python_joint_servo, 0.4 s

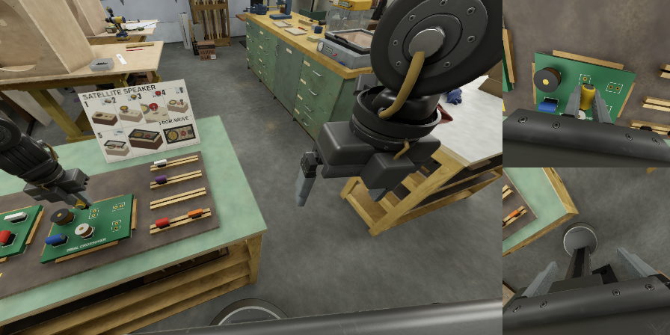R joints 139 29 -82 143 -66 49 -141, 277 -154 344, 0 0 -100, 0 -100 0, 110. L joints 112 63 -123 104 -75 6 -37, 462 480 92, 0 0 -100, 24 -97 0, 20. Torso joints 811. Base. Camera 128 -6 585, 66 -5 -75, -8 -100 0
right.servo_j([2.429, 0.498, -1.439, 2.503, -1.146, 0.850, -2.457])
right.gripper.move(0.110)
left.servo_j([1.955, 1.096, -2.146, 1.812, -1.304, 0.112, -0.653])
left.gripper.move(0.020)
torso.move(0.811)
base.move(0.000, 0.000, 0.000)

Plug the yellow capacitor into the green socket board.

right.servo_j([2.429, 0.499, -1.439, 2.504, -1.146, 0.851, -2.457])
left.servo_j([1.935, 1.100, -2.147, 1.807, -1.292, 0.097, -0.625])
left.gripper.move(0.000)
base.move(0.000, 0.000, -0.001)
